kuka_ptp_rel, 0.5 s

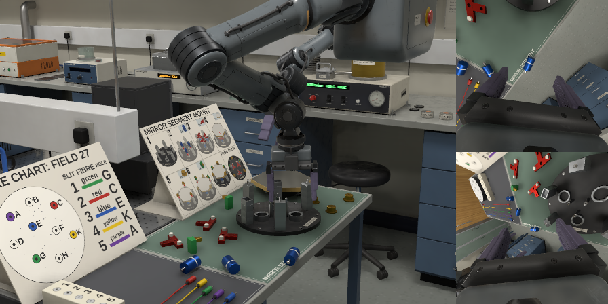R joints 62 36 -101 121 -35 -22 -26, 296 48 235, 1 64 -77, 0 -77 -64, 94. L joints 63 58 -122 141 -59 -48 -82, 139 231 171, -3 -3 -100, -90 -43 4, 94. Torso joints 687. Base. Camera -481 1535 695, 51 -82 -27, -85 -52 -2

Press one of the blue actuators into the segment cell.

L: PTP_REL {A1 1.53, A2 -3.29, A3 -4.25, A4 0.64, A5 -0.69, A6 -4.02, A7 -7.93}
